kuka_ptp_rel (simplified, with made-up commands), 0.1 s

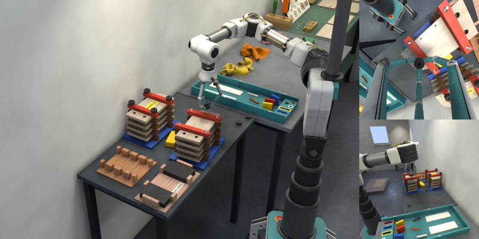R joints 104 39 -97 98 -81 90 -127, 504 -103 217, -1 0 -100, 100 9 -1, 26, tips 0 -19 199, 17 10 199, -18 10 199. Torso joints 360. Base. Camera 226 1748 1437, 18 -80 -57, -98 -22 0

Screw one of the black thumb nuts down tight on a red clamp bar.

PTP_REL {A1 0.46, A2 -3.37, A3 -0.24, A4 -4.82, A5 0.75, A6 0.28, A7 -4.29}
GRIP(11.6)
SET_torso({t1 -1.0})
